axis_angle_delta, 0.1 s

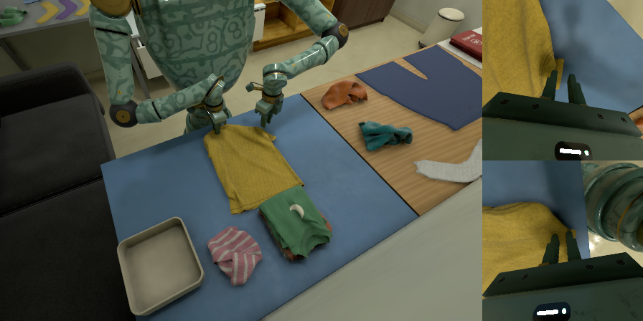R 229 -46 15, 1 0 -100, -100 1 -1, 15. L 314 133 57, 0 -4 -100, -37 93 -4, 21. Base. Camera 843 -261 746, -49 27 -83, 45 89 2

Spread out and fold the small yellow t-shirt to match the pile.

right position: 0.0 0.0 -0.1; rotation: 0.07 0.98 0.17 0.1
left position: 0.2 -0.1 -1.6; rotation: -0.59 -0.30 0.75 3.7; gripper: 1.9
base: 0.0 0.0 0.0
